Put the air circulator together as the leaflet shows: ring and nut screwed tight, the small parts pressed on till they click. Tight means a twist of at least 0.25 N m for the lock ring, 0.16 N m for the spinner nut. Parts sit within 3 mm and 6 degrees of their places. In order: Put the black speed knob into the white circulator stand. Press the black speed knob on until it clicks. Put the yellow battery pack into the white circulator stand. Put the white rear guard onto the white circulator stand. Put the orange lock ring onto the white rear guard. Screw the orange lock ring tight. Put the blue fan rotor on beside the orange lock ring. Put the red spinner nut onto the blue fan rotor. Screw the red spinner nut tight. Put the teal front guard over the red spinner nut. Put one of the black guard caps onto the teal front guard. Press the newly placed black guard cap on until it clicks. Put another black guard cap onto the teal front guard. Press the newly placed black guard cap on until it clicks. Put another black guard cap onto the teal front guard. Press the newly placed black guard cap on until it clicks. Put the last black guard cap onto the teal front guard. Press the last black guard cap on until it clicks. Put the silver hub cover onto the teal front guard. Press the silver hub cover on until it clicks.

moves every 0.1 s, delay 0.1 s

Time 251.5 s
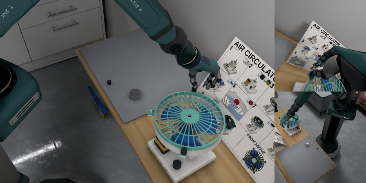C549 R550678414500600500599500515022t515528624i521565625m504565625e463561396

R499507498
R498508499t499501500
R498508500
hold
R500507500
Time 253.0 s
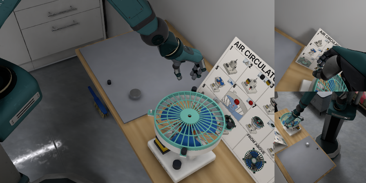C549 R536675422503600501597497523028t515525624i521568625m504568625e455554398

R459526525501493499500
R458527526501492499500
R458527526501491499500
R458527526501491499500
R458527526501491499500
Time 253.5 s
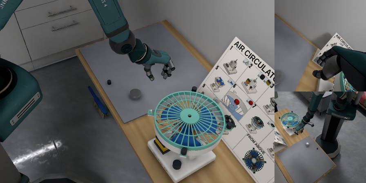C549 R515689435506600502593494536028t515525624i521568625m504568625e455556407

R459526526501490498500
R458526526501490498500
R458527525501490499500
R458527525501489499500
R458526526502489499500
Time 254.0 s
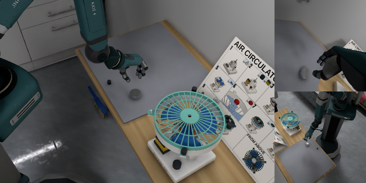C549 R493703448508600505584491553028t515525624i521568625m504568625e458564420

R458526526502488499500
R458526525502488499500
R460525524502488499500
R468519520501490499500
R478513514501493499500
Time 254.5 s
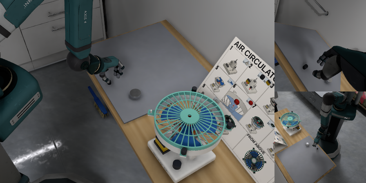C549 R472716460509599509571487569028t515525624i521568625m504568625e457579438

R488507507
R495503503
hold
R499500501500500500500
hold
